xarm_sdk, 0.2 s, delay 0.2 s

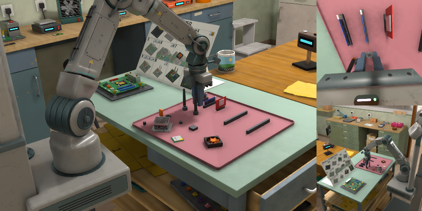R 566 39 41, 0 0 -100, 3 -100 0, 18. Base. Camera -265 -983 626, 49 77 -41, 83 -56 -6
arm.set_servo_cartesian([565.9, 39.2, 41.3, -179.9, -0.2, 1.7])
arm.set_gripper_position(136)
base.move(0.0, 0.0, 0.0)

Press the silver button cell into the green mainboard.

arm.set_servo_cartesian([551.7, 76.2, 112.5, -179.9, -0.2, -7.3])
arm.set_gripper_position(114)
